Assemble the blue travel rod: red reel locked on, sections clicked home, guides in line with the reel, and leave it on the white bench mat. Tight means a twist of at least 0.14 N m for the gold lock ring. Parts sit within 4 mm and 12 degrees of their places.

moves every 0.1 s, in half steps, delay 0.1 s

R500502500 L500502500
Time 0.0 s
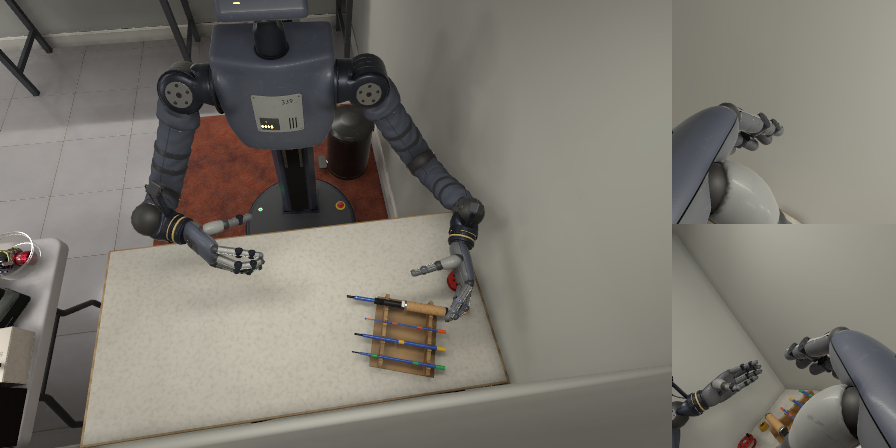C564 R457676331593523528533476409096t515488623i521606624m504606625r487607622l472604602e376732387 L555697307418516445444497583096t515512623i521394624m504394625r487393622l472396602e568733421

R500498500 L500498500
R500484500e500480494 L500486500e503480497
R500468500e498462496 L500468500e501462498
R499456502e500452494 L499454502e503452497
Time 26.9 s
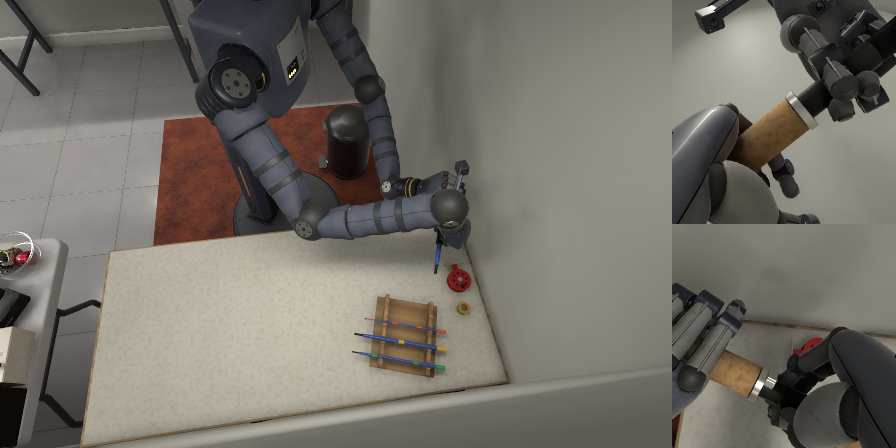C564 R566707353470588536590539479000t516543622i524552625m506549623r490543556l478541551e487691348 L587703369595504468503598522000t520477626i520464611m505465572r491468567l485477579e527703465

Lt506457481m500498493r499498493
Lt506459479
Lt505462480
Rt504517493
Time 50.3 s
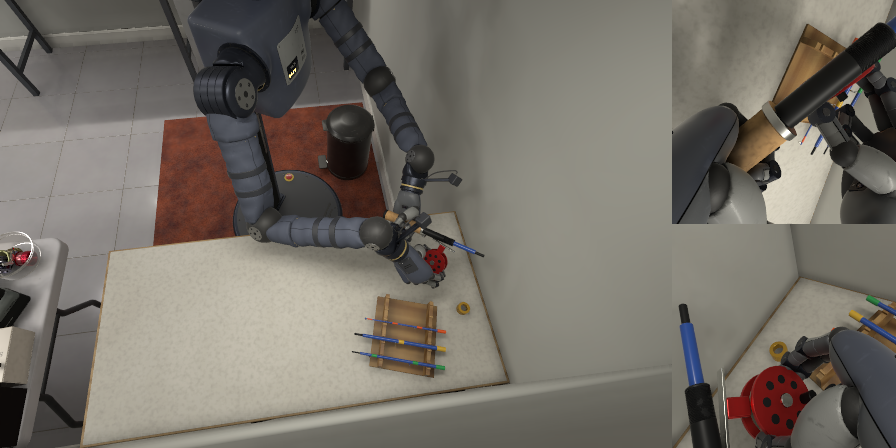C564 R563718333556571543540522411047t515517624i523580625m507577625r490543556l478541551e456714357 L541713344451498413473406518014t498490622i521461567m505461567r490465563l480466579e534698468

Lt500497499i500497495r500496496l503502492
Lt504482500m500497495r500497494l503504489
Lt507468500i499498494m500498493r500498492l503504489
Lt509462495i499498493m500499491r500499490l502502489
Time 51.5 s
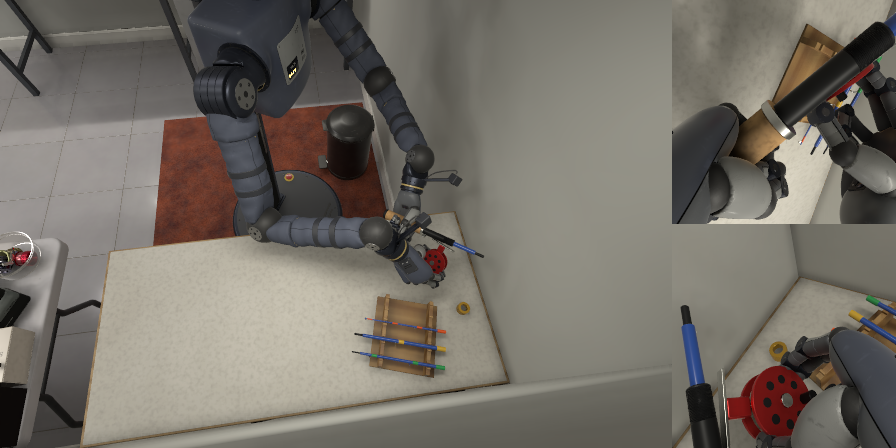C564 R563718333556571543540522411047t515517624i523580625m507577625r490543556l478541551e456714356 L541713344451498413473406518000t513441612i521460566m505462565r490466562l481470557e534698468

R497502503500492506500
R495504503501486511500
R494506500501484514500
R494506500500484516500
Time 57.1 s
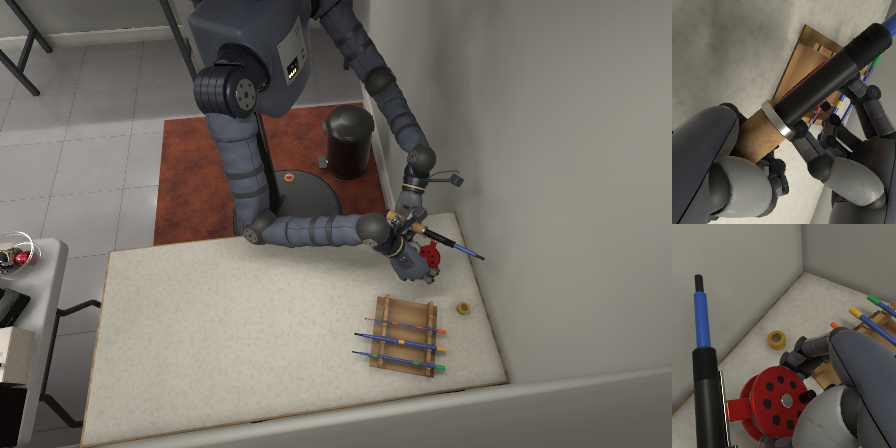C564 R560720336549576542545520413046t512517623i524579625m507577625r490543556l478541551e453713354 L542713344450498414473406518000t514440612i521459567m504461565r490465563l481470557e534697467

Rt513525495i498490499
Rt510519497i498493499m499493499
R498500499498500499500t503507500i499498500m500498500
R493500502497498497500t499499500i500501500m500501500
Rt499498500i500502500m500502500
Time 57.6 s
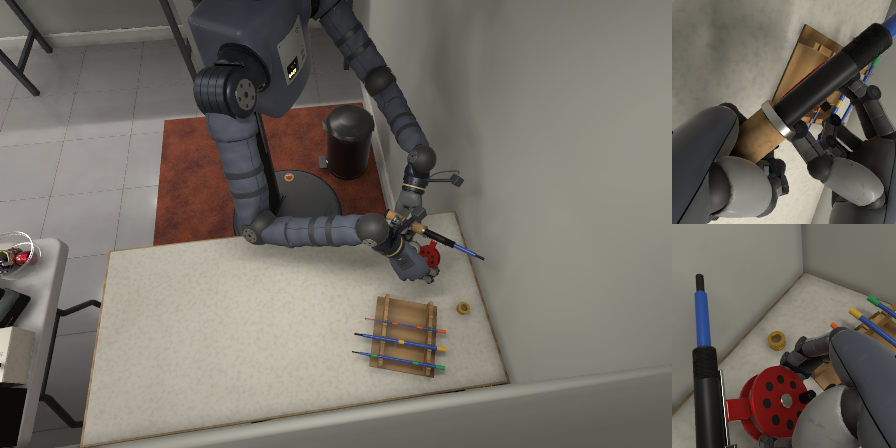C564 R559720336549576542546518413049t513516624i524581625m506578625r490543556l478541551e451713354 L542713344450498414473406518000t514440612i521459567m504461565r490465563l480470557e534698467

R497500500500500500500t500497500i500502500m500503500
Rt500497500i500503500m500504500
R500502500t502488500i500512500m500513500r500498504l500499501
Rt502486500i500512500m500517499r500499504l501498505
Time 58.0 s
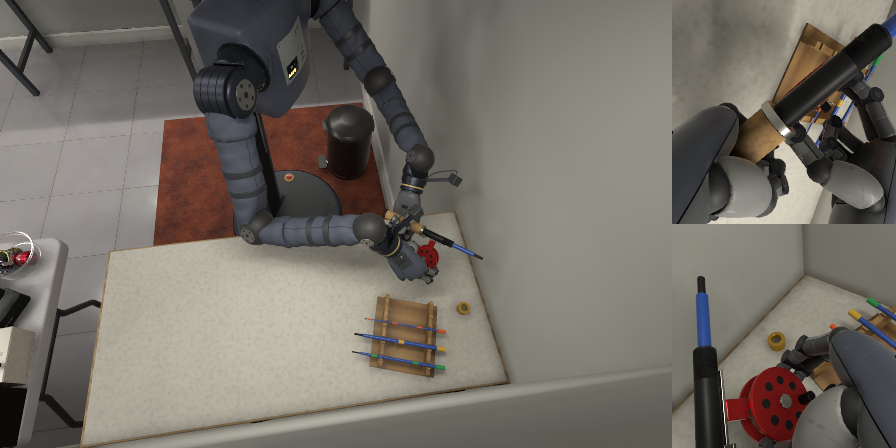C564 R559720336549576542546518413057t512512624i524584626m506582625r490543556l478541551e451713354 L541713344450498413473405518000t514440612i521459567m504461565r490465563l480470557e534698467

Rt502490501i500507500m500511500r500498507l500499504
R496496499m500503500l501499503
R491490495t501500500m500498500r500500503l500500502
R489486491m500498500r500500502
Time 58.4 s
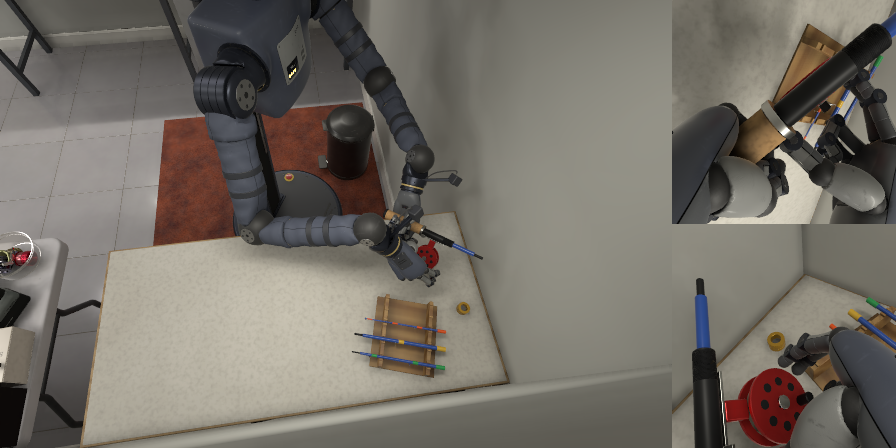C564 R558719336549576542546518413080t514499625i524594626m507595625r490540563l478539556e451713354 L541713344451498413473405518000t514440612i521459567m504461565r490465563l480470557e534698467

R486482488r500500502l500500502
R485478487
R484478488r500500501l501500502
R491486492r500500501
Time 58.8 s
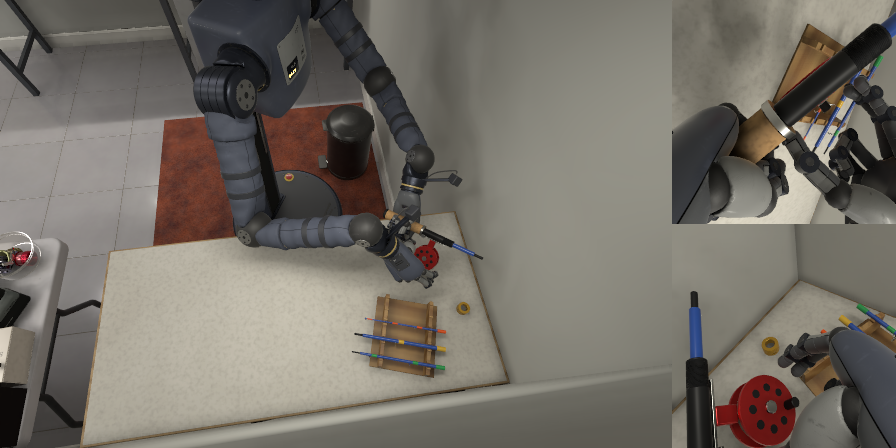C564 R555714333549576542546518413079t515500624i524594626m506593625r490540565l478539558e449712351 L541713344451498413473405518000t514440612i521459567m504461565r490465563l480470557e534698467

hold
hold
hold
R496494489497496500500t500509500i499493500m500491500 L508498515496506489500e521492518
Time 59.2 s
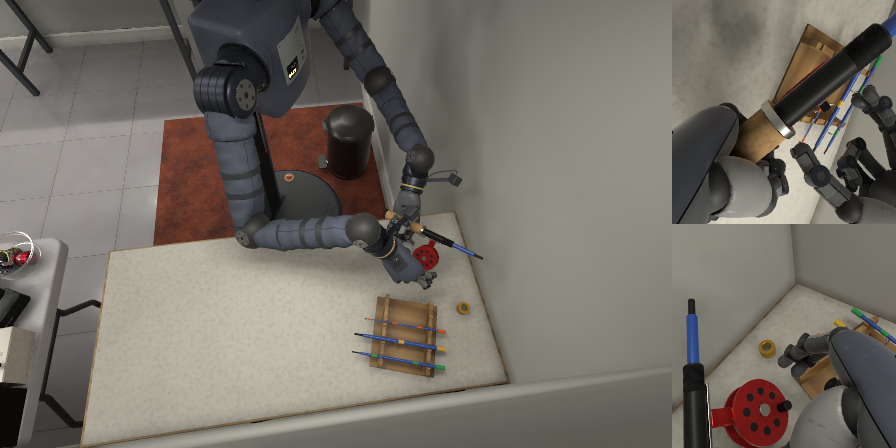C564 R554713333549576542546518413079t515500624i524594626m506593625r490540566l479539559e449711351 L541713344451498413473405518000t514440612i521459567m504461565r490465563l480470557e534698467

R496486478493490502500t500513500i499489500m500488500 L516492533493512478500e538486539
R505488467490486502500i500489500m500489500 L524488548488516468500e550480555
R515496462489482501500t500505500i500496500m500495500 L525484554485520463500e546482559
R523504462486482501500t500499500i500501500m500499500 L525484554486520458500e535490557
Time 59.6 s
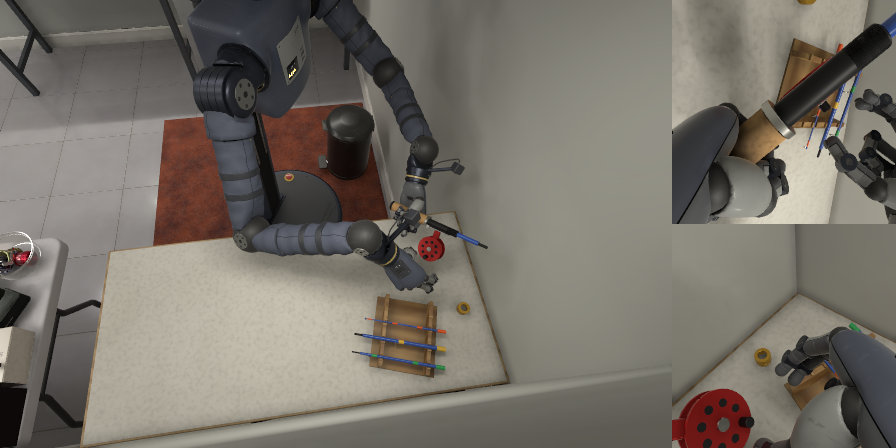C564 R556711325543580541556512418055t515512624i524583626m506581625r490540566l479539559e450707346 L546710355440504420453417531000t514440612i521459567m504461565r490465563l480470557e543695478

R526508464486482501500t501506500i500497500m500497500r500500499 L520484550486520456500e525492551
R531512468486484501500t500501500i500497500m500499500r500499500 L520484547486520456500
R532516472485486502500t500508499i500496499m500496499r500500499 L520486544487520457500
R535518478483486501500t500498500i500499500m500501500r500500501 L518488540489520455500
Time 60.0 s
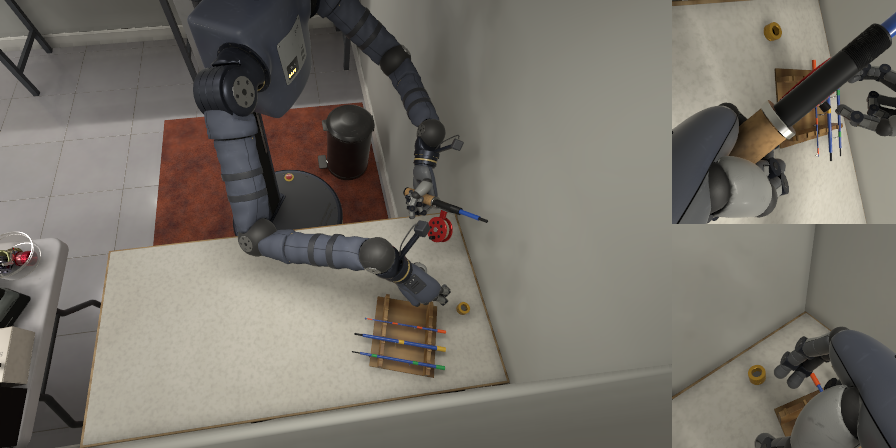C564 R561713318538585538565505424049t515516624i524580625m506579625r490540566l479539559e456703342 L550707365433516428437437545000t514440612i521459567m504461565r490465563l480470557e547694489

R537520479482486503500 L519490536490520454500
R537522482480488504500i500501500 L519492533493520454500
R539522486479490503500 L516492530494518455500
R539524492479492503500 L515494529494518455500
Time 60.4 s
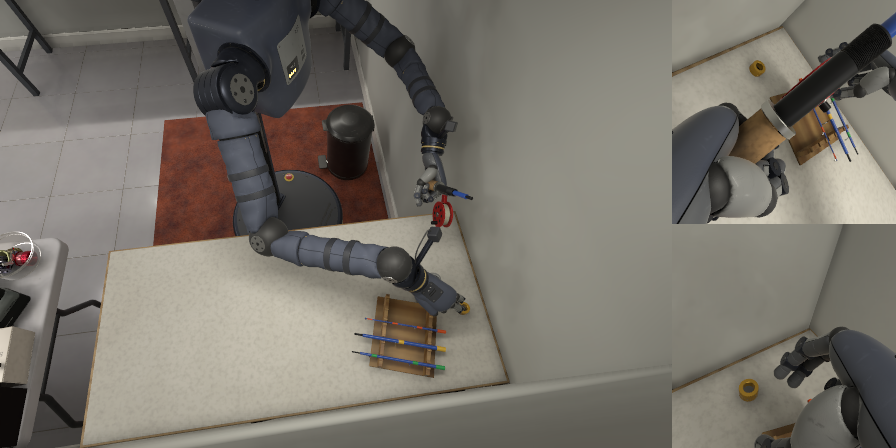C564 R570718314532590529572496431052t515513624i524580625m506580625r490540567l479539559e463700342 L554706372432536437427464558000t514440612i521459567m504461565r490465563l480470557e550691495

R539526495478494504500 L514496526497520455500
R541528499476494506500 L517498523500520455500
R541530502476494506500 L517500520500520455500
R540532506475496507500 L515502516500520455500
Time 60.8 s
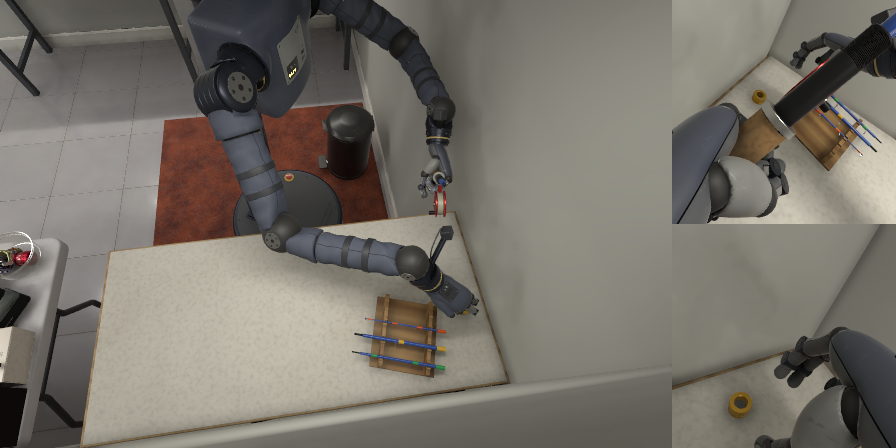C564 R579724313527595514576488436052t515513624i524580625m506580625r490540567l479539559e471698344 L557706378439558446429490570000t514440612i521459567m504461565r490465563l480470557e553687499

R539536507472498507500 L517506515503522454500
R540540512472500507500 L518506516504522456500
R538544512474500509500 L518506516506522457500
R529548509478498510500 L517504517505518464500
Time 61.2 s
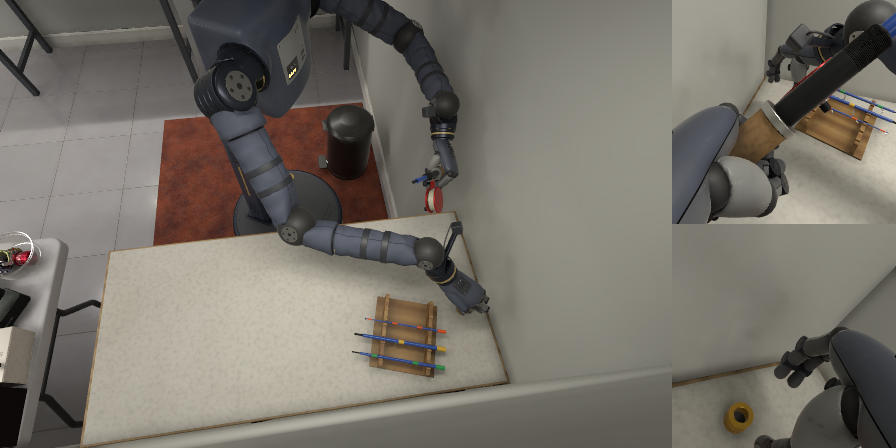C564 R588734314519598493578481441052t515513624i524580625m506580625r490540567l479539559e480698349 L562708382456580459444511582000t514440612i521459567m504461565r490465563l480470557e556683500

R520544507483498507500 L515502519503514476500
R510528504 L508502512501508487500
R502510501497500500500
R498502499 L497500500
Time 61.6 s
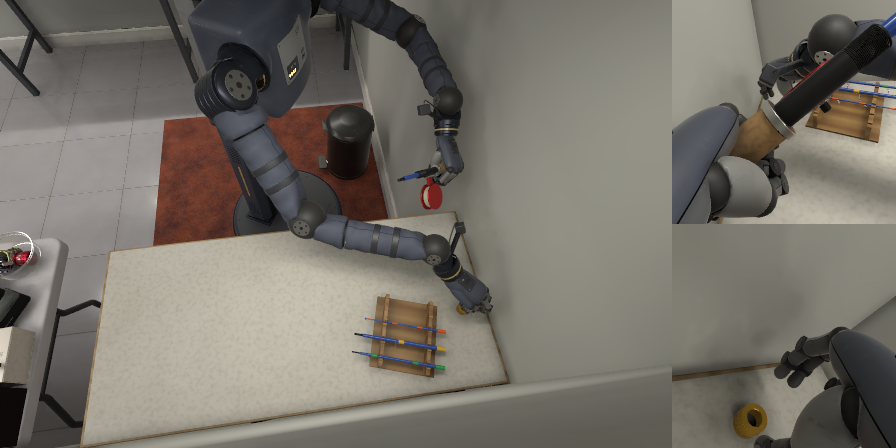C564 R590738315517598488579479442052t515513624i524580625m506580625r490540567l479539559e483698352 L564708384461583461449515585000t514440612i521459567m504461565r490465563l480470557e557681502

hold
hold
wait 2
L500500503
hold
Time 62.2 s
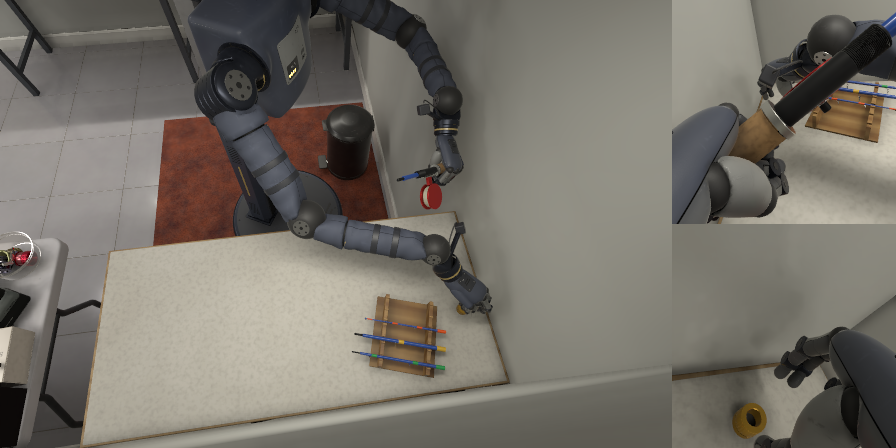C564 R590738315517598488579479442052t515513624i524580625m506580625r490540567l479539559e483698352 L564708384461583461449515584000t514440612i521459567m504461565r490465563l480470557e557681502

L500500500
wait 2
R501528496
R504552493
R507552495
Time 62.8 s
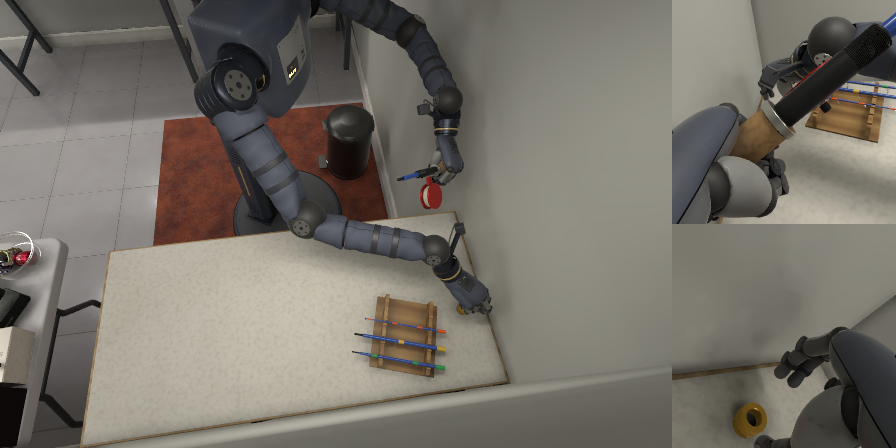C564 R590742314516598488579480442052t515513624i524580625m506580625r490540567l479539559e485699354 L564708384461583461449515584000t514440612i521459567m504461565r490465563l480470557e557681502

R507540498498502499500
R505534497
R503528497500500500500
R501516498
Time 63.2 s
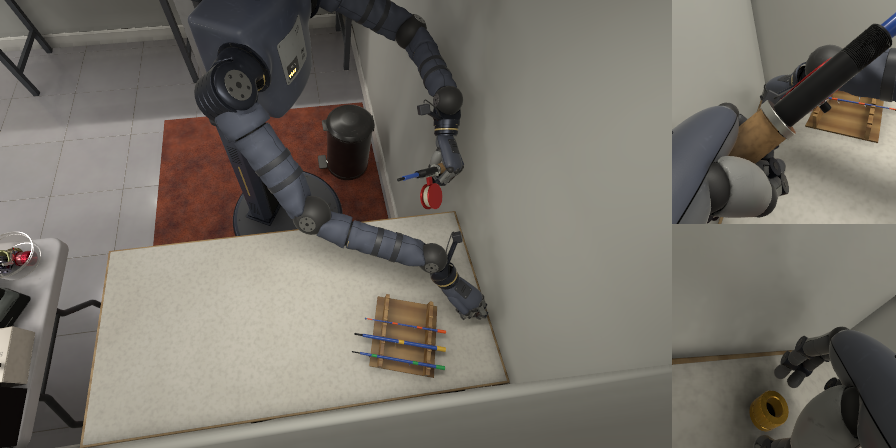C564 R591751313517598487579479442052t515513624i524580625m506580625r490540567l479539559e487698356 L564708384461583461449515584000t514440612i521459567m504461565r490465563l480470557e557681502

hold
hold
Rt500505500i500496500m500496500
Rt500506500i500495500m500495500
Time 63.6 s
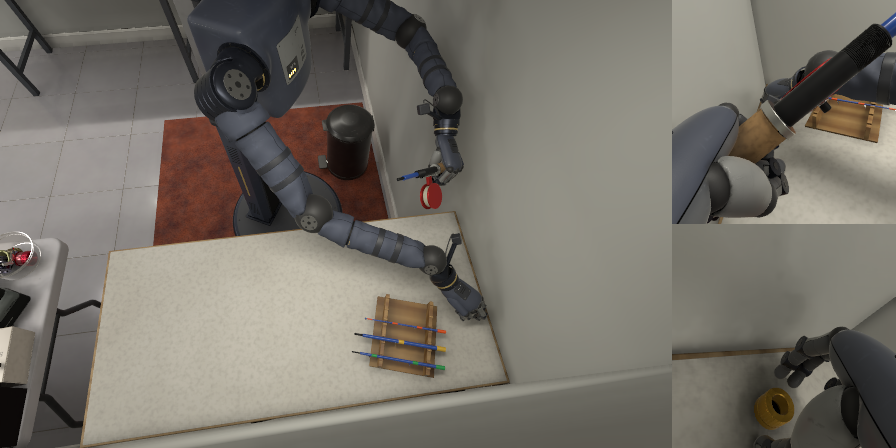C564 R591752313517598488579479442051t515514624i524579625m506579625r490540567l479539559e488698356 L564708384461583461449515584000t514440612i521459567m504461565r490465563l480470557e557681502

Ri500495500m500495500
Rt500504500i500495500m500495500
Rt500504500i500495500m500495500
Ri500495500m500495500
